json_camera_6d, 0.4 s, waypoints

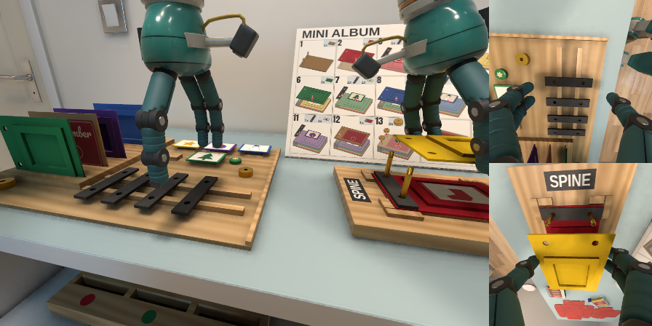R 241 -20 260, 31 93 21, 23 -29 93, 93, tips 0 -56 146, 12 53 147, -12 56 146. L -67 -15 273, 1 93 36, -25 35 -90, 110, tips 0 64 146, 12 -63 146, -12 -63 147. Base. Head 30 21. Camera 1020, 0 -93 -36
{"right": {"position": [0.241, -0.020, 0.260], "rotation": [-0.924, 0.234, 0.303, 0.232, -0.288, 0.929], "gripper": 0.093, "thumb": [0.000, -0.056, 0.146], "index": [0.012, 0.053, 0.147], "middle": [-0.012, 0.056, 0.146]}, "left": {"position": [-0.067, -0.015, 0.273], "rotation": [0.967, 0.079, -0.241, -0.253, 0.354, -0.900], "gripper": 0.110, "thumb": [0.000, 0.064, 0.146], "index": [0.012, -0.063, 0.146], "middle": [-0.012, -0.063, 0.147]}, "base": [0.000, 0.000, 0.000], "head": [0.523, 0.365]}

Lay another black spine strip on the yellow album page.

{"right": {"position": [0.238, -0.020, 0.261], "rotation": [-0.922, 0.236, 0.306, 0.234, -0.289, 0.928], "gripper": 0.079, "thumb": [0.000, -0.048, 0.146], "index": [0.012, 0.050, 0.147], "middle": [-0.012, 0.049, 0.147]}, "left": {"position": [-0.067, -0.016, 0.273], "rotation": [0.967, 0.079, -0.241, -0.253, 0.354, -0.900], "gripper": 0.111, "thumb": [0.000, 0.065, 0.146], "index": [0.012, -0.063, 0.146], "middle": [-0.012, -0.063, 0.146]}, "base": [0.000, 0.000, 0.000], "head": [0.524, 0.364]}
